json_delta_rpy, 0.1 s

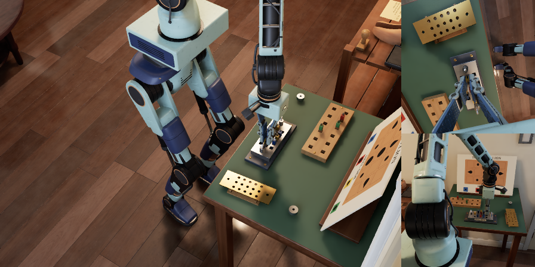R 443 -107 59, 0 1 -100, -99 -11 0, 9. Base. Camera 919 -888 1163, -45 47 -76, 77 63 -6

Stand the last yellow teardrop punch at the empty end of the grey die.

{"arm": {"position": {"x": 0.0, "y": 0.0, "z": -2.3}, "grip": 0.00}}
